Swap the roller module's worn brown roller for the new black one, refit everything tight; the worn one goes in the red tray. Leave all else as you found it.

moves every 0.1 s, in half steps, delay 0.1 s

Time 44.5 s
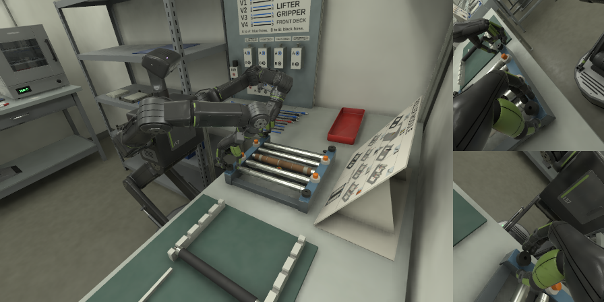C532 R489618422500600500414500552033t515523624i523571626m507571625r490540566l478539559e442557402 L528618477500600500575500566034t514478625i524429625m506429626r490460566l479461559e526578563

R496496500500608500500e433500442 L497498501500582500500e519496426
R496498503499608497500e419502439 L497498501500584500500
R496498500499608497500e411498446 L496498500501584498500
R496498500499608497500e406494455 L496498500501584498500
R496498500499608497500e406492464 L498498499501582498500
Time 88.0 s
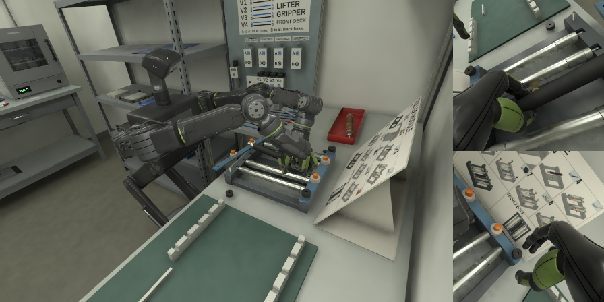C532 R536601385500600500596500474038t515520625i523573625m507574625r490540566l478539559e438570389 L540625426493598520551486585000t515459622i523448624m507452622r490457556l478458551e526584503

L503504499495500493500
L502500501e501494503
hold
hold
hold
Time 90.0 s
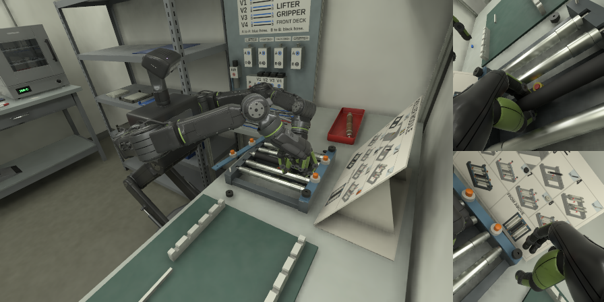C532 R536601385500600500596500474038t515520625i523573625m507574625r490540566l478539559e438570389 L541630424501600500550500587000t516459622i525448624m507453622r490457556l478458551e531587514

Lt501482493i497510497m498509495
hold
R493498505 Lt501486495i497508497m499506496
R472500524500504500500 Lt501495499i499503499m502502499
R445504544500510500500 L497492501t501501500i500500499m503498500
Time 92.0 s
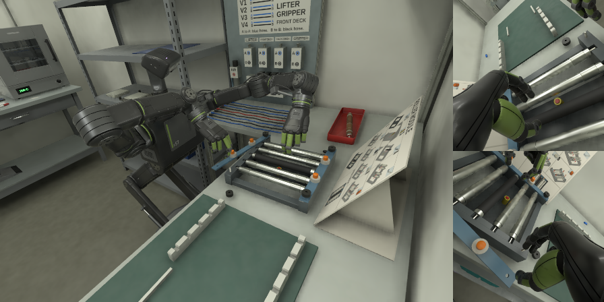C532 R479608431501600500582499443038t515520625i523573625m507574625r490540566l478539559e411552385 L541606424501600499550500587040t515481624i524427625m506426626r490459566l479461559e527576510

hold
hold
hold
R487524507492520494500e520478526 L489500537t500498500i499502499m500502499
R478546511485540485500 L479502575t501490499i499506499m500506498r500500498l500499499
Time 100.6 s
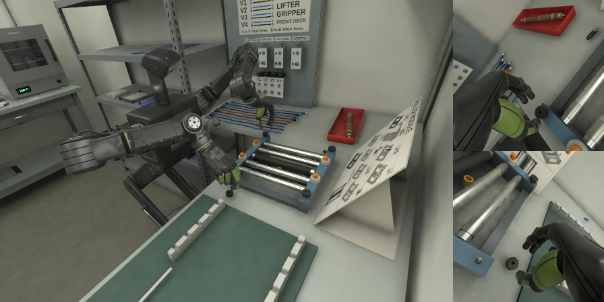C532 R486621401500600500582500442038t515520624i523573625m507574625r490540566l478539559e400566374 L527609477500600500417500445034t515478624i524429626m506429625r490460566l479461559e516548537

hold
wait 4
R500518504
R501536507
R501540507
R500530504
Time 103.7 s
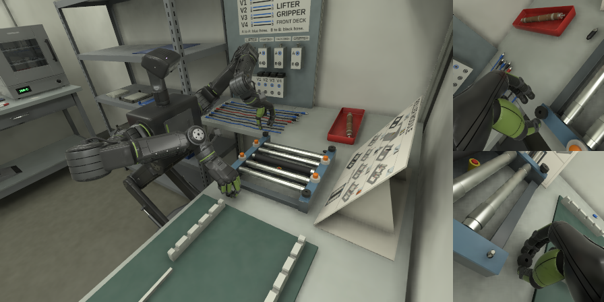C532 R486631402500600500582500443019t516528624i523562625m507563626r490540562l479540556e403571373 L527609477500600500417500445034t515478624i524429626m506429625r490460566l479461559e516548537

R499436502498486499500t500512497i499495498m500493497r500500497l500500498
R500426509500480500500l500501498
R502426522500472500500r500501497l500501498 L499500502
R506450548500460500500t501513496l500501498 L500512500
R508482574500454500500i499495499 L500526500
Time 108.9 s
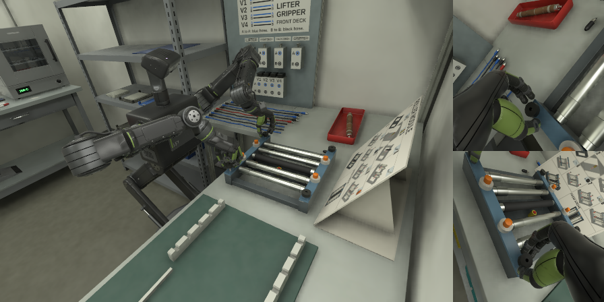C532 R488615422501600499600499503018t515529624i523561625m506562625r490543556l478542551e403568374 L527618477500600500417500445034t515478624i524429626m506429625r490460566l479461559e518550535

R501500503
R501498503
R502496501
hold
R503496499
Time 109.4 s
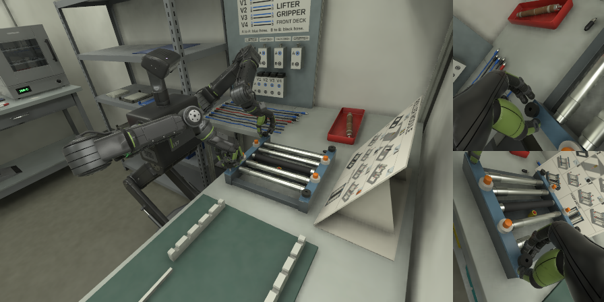C532 R489615422500600499600500503018t515529624i523561625m506562626r490543556l478542551e403568374 L527618477500600500417500445034t515478624i524429626m506429625r490460566l479461559e518550535

R501496498
hold
R497500501
R499502502t500515496m500491496
R499504502
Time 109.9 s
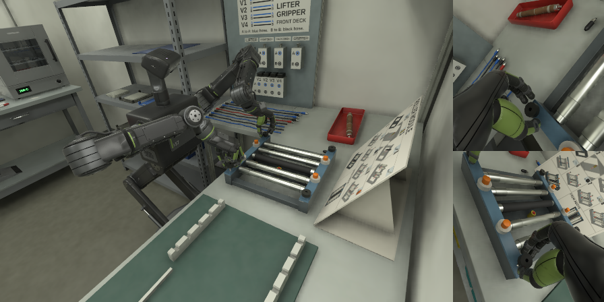C532 R489615421500600499600500503018t515529624i523561625m506562626r490543556l478542551e403568374 L527618477500600500417500445034t515478624i524429626m506429625r490460566l479461559e518550535

R499504502
R497504501
hold
hold
hold
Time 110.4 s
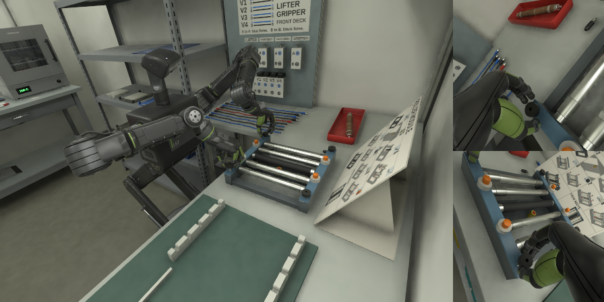C532 R489616421501600499600499503018t515528624i523561625m506562625r490543556l478542551e403568374 L527618477500600500417500445034t515478624i524429626m506429625r490460566l479461559e518550535

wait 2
R497502501
R496498500
hold
R498502499
hold
R497502501
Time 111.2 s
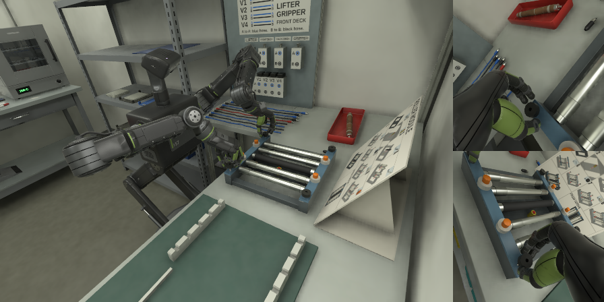C532 R489615421501600499600499503018t515528624i523561625m506562625r490543556l478542551e403568374 L527618477500600500417500445034t515478624i524429626m506429625r490460566l479461559e518550535

R497504501
R498502499
R496500500
hold
hold
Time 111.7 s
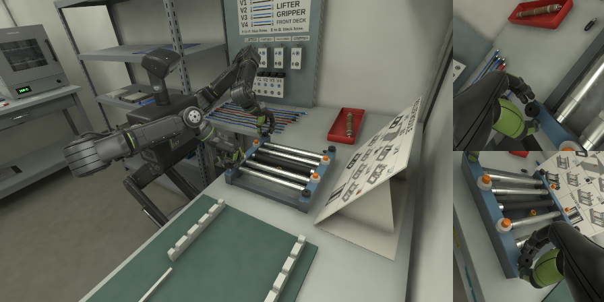C532 R489615421501600499600499503018t515528624i523561625m506562625r490543556l478542551e403568374 L527618477500600500417500445034t515478624i524429626m506429625r490460566l479461559e518550535

R499500502
R499502502
hold
R497502501
R497502501
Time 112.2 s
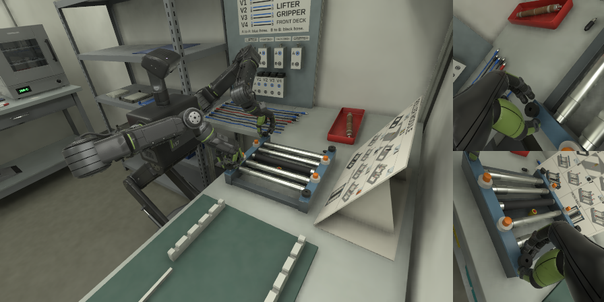C532 R489616421500600499600500503018t515528624i523561625m506562625r490543556l478542551e403569374 L527618477500600500417500445034t515478624i524429626m506429625r490460566l479461559e518550535

R499502502
R499502502
R499504502
R497504501500500500500
R497504501
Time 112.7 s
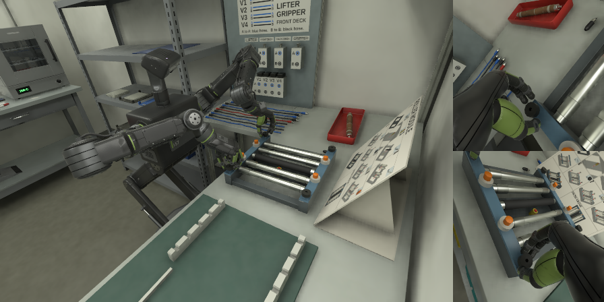C532 R488617421501600499600499503018t515528624i523561625m506562625r490543556l478542551e403569374 L527618477500600500417500445034t515478624i524429626m506429625r490460566l479461559e518550535

R499506502
hold
hold
R497504501
hold
hold
hold
R497502501
hold
R499498502
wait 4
Lt500498500i500502500m500501500
Lt500494500i500506500m500505500
R497500501500506500500 L499498502500506500500t500494500
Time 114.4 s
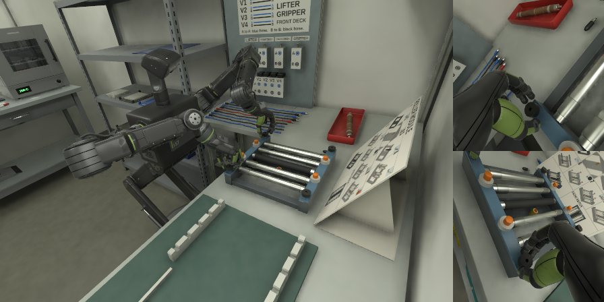C532 R488617421500600500600500503018t515528624i523561625m506562625r490543556l478542551e403569374 L527618477500600500417500445033t515478625i524429626m506429625r490460566l479461559e518550535

R497500501500538500500 L499498502500530500500t500495500i500506500m500505500
R499500502500574500500 L499498502500558500500t500500499i500506500m500505500
R499500502500594500500e555442542 L498500504500574500500t500501500i500506500m500505500
R499500502500604500500 L498500504500582500500t500498500i500502500m500500499
R498498499498610499500 L497498501497586501500t501491499i499503499m500501499r500500499l500500499e506536587
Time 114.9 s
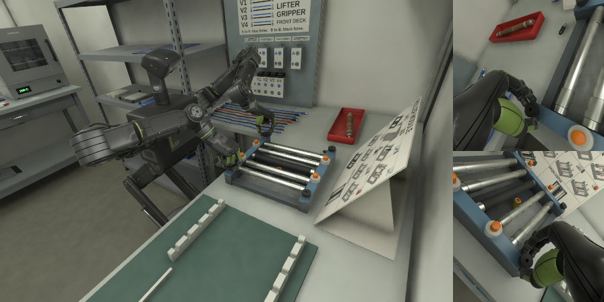C532 R489618421500600500591500458018t514529624i524561625m506563625r490543556l478542551e410561379 L528618477500600501402500479022t515474624i524437626m506437625r490460566l479461559e519553544

R498498499497612501500t503515496i499495499m500491497 L497498501499588502500t501486497i499505498m500504498r500500497l501500497
R498498499497612501500e582466575 L497498501500588500500t500485496i499507497m500506498
R497498501497610501500e571466580 L500500500498586499500t499485496i499509497m500507498r500500497l501499497
R497498501500610500500e560470579 L500498500497586501500r500500497l501500498
R498498499500610500500 L499498502499588502500l500500498
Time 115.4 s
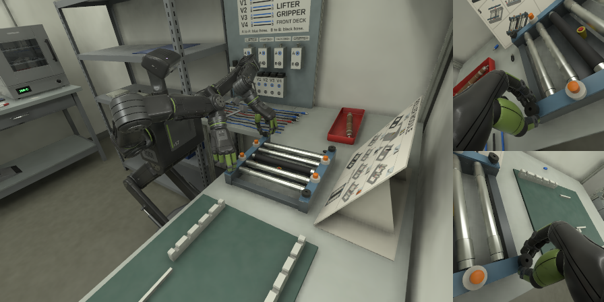C532 R488618421500600500511500401018t515529624i524561625m507563626r490543556l478542551e431550398 L527618477500600501418500557018t516471625i524438625m506437624r490460563l479460556e521566566

R498498499498610499500 L499500502500588500500r500500497l500500498
R498500499498610499500e544516532 L500500500500586500500
R498500499500610500500 L500500500499586502500r500500497l500499498
R500498500501610498500 L500500500499588502500
R500498500501608498500 L500500500499588502500e517512477
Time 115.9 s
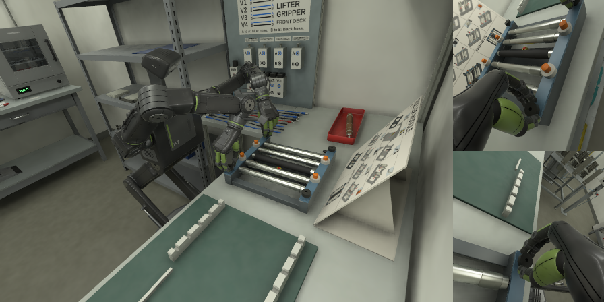C532 R488618421499600499419499441018t515529624i524562625m507563626r490543556l478542551e443551409 L527618477501600500485500599018t516471625i524438625m506437625r491460559l479460553e521578576

R500500500501608498500 L500500500499588502500r499499499l500499498
R500500500501610498500 L500500500499588502500
R499500502499610497500e477522449 L500500500501588503500
R500500500499610497500e461522437 L501500498502588501500t498485496r500499499
R498500499501610498500 L501500498502588501500
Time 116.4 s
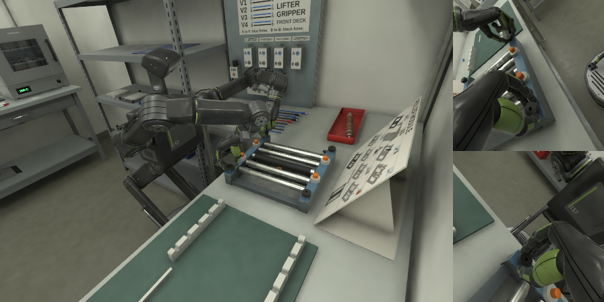C532 R488618421499600499408500539018t516529624i524562626m507563626r490543556l478542551e443557402 L527618477501600499563500578018t516471625i524438626m507437625r490459557l478459551e527580565

R498500499501610498500i498492498 L500500500502588501500e521496423
R500500500501610498500e419496444 L498500499502588501500t498486496r500498499
R500500500499610497500e410504439 L498498499502588501500
R500500500499610497500e405498450 L499498497502588501500
R500500500499610497500e402488466 L499498497502588501500
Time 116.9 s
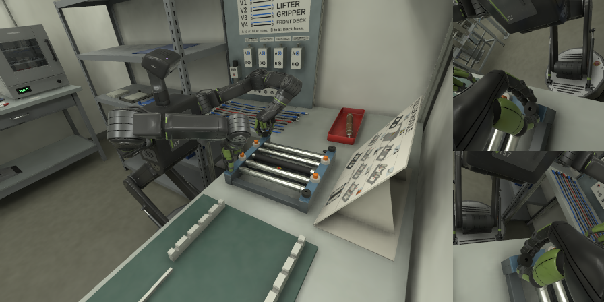C532 R488617421499600500486500599018t516529624i523562626m507563626r490543556l478542551e424557387 L527618477500600499600500507018t515470625i524438626m507436625r490457556l478459551e532580545

R498500499499610497500e407480483 L496498498503588499500e492468430
R498500499501582498500 L498498499503566499500m499508497e485452451
R500500500501536498500 L498498499503530499500
R500500500
R500500500498500499500t499515496i499494498
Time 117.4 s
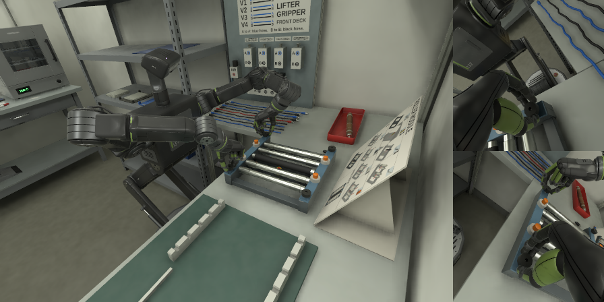C532 R488617421500600501560499580018t516529624i523562626m507562626r490543556l478542551e406553383 L528618477500600499585500448018t515470625i524438626m506436625r490457556l478459551e530573532

hold
R498498499500500500500
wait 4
R498498499500500500500
hold
hold
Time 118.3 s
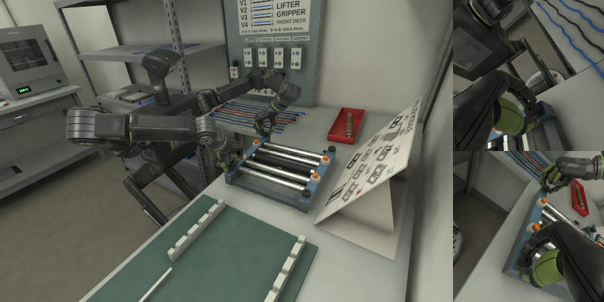C532 R488617421500600501561499579018t516529625i523562626m507562626r490543556l478542551e405553383 L528618477500600500585500447018t515470625i524438626m506436625r490457556l478459551e530573532

hold
R498500499498492499500t499510497i500496499m500494498 L498498499500494500500t499491498i499505499m500505498
R500500500498478499500t500502500i500499500m500499500 L498498499500482500500t500498500i500501500m500501500
R500500500498442499500t500498500i500502500m500502500 L498498499500454500500t500502500i500499500m500499500e500498530
R500500500500408500500t500497500i499504500m500504500 L498500499500428500500t500503500i500496500m500497500
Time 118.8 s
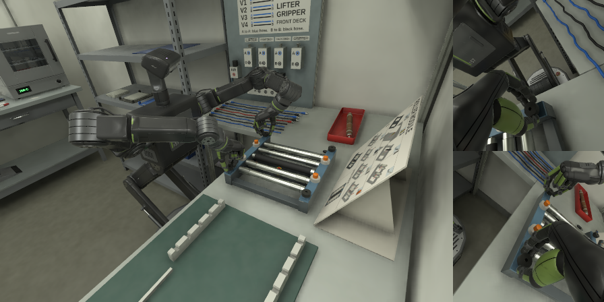C532 R488617421500600500551500586020t517528625i523563626m507563626r490543556l478542551e406554383 L527618477500600500590500456020t515471625i524437626m506436625r490457556l478459551e530574533

R500500500500392500500t499494500i499508500m500508500r500499501l500500501 L498500499500416500500t500506500i500492500m500494500r500501501l500500501e498500564
R499500502500388500500t498494500i500508500m500507500r500498504l501498503 L499498502500414500500i499492499m500493499r500502504l500501503
R496498503499388502500t499497500r500499503l501497504 L498496504498414499500i499494499m500496500l501503504e489500576
R495498504499388502500t499500500i501501500r500498506l500499504 L498498504498414499500i500498500m500499500r500502506l501502505
R496496503501388503500r500499504l500500503e581514552 L496496503498414499500i500501500r500500504l500501503e479500577
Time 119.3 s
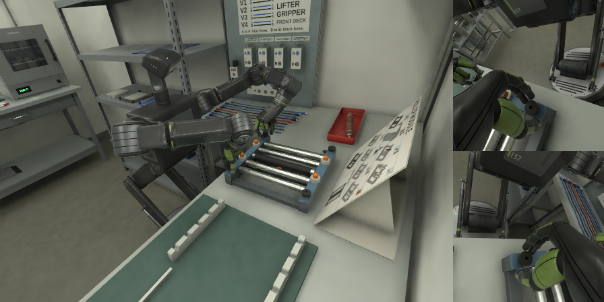C532 R489618421500600500456500590035t515522625i523572626m507571626r490542559l479540554e428564385 L528618477500600500594500533034t515477625i524428625m506428625r490459559l479461554e529573549

R497496501501388503500m500499500r500500504l500500503 L497496501498414499500r500500504l500500502
R497498501499390502500r500500502e556498552 L497496501498414499500r500500502l500500502
R497498501500390500500r500500502l500500502e537464563 L497498501500414500500t500500499r500500502
R497496501500388500500r500500502e521444568 L496498500500414500500r500500502l500500502
R496496500499390502500r500500502l501500501e510454550 L496496500498416499500
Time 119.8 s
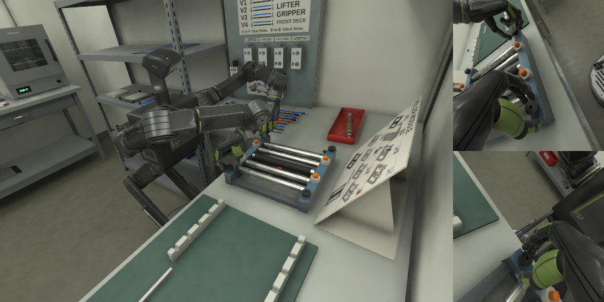C532 R489618421501600501400500509033t515522625i524571626m507571626r490541564l478540558e444563399 L528618477500600501540499592033t515477624i524429625m506429625r490459565l478461558e523573569

R496496498499392502500e497462535 L496496498498416499500r500501501
R496496498499396502500e486462522 L497496496500418500500l501500501e473466517
R496498498499398502500l500499501 L496498498500420500500e481468506
R498498499500400500500 L496496500500420500500e496484495
R499498502500398500500 L496498498500418500500e510494481
